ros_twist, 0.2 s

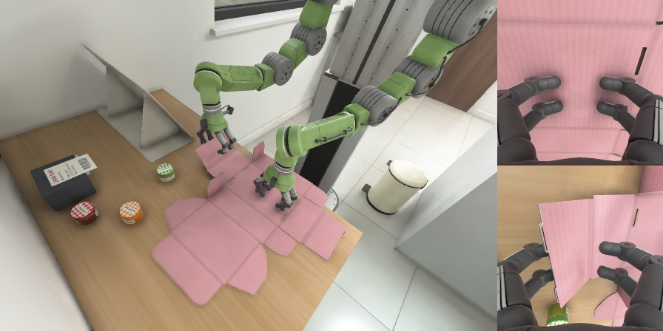R 529 -227 49, 1 19 -98, 1 98 19, 46, tips 19 -32 130, 18 31 131, -18 31 131, -18 -32 130. L 534 34 0, 1 -1 -100, 1 100 -1, 45, tips 19 30 130, 18 -31 130, -18 -30 130, -18 31 130. Base. Camera 981 202 619, -59 -37 -72, -63 77 11

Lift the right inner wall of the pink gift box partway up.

right_twist: {linear: {x: 0.000, y: 0.087, z: 0.011}, angular: {x: 0.00, y: 0.00, z: 0.00}}
right_gripper: {position: 0.046}
right_thumb: {thumb_x: 0.000, thumb_y: 0.000, thumb_z: 0.000}
right_index: {index_x: 0.000, index_y: 0.000, index_z: 0.000}
right_middle: {middle_x: 0.000, middle_y: 0.000, middle_z: 0.000}
right_ring: {ring_x: 0.000, ring_y: 0.000, ring_z: 0.000}
left_twist: {linear: {x: 0.000, y: 0.000, z: 0.000}, angular: {x: 0.00, y: 0.00, z: 0.00}}
left_gripper: {position: 0.051}
left_thumb: {thumb_x: -0.007, thumb_y: 0.000, thumb_z: 0.000}
left_index: {index_x: 0.000, index_y: 0.000, index_z: 0.000}
left_middle: {middle_x: 0.000, middle_y: -0.009, middle_z: 0.000}
left_ring: {ring_x: 0.000, ring_y: 0.000, ring_z: 0.000}
cmd_vel: {linear: {x: 0.000, y: 0.000}, angular: {z: 0.00}}
